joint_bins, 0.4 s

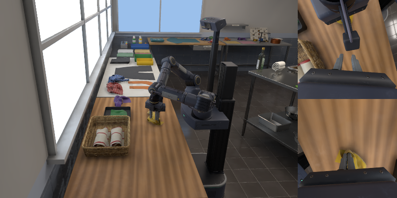R joints -38 66 17 72 -33 63 -19, 411 188 51, 0 0 -100, 100 -5 0, 2. L joints 64 55 90 94 -65 94 -88, 453 320 136, -1 -14 -99, -88 47 -6, 26. Torso joints 489. Base. Camera 616 1813 905, -8 -92 -39, -100 8 2

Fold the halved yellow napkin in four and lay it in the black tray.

129 142 127 108 127 132 120 7 135 122 126 130 129 124 148 60 128 128 128 128
